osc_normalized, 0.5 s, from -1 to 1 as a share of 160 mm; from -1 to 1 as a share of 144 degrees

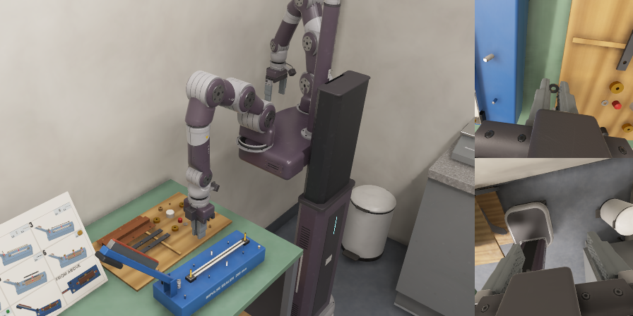R 303 -278 253, 0 0 -100, 0 -100 0, 94. L 48 479 81, 0 -1 -100, 100 -6 0, 14. Base. Camera -810 1409 1127, 52 -68 -51, -77 -63 5

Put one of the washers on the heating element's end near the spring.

[0.000, 0.000, 0.000, 0.000, 0.000, 0.000, -1.00, -0.424, 0.566, 0.225, 0.000, 0.000, 0.000, 0.75, 0.000, 0.000, 0.000]
